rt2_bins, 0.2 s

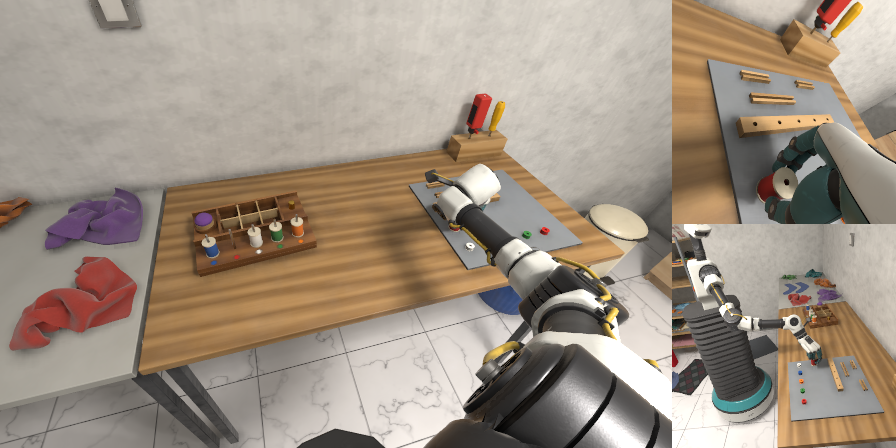R 384 -723 843, 0 0 -100, 40 -92 0, 25, tips 15 25 125, 24 64 126, 7 65 125, -10 40 58, -21 40 52. Base. Head -37 43. Camera 74 -57 1452, 56 -44 -70, -60 -80 2

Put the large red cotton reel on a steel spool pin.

0 129 129 137 128 128 128 229 128 128 128 128 127 128 127 127 127 128 128 128 128 129 127 128 128 128 128 128
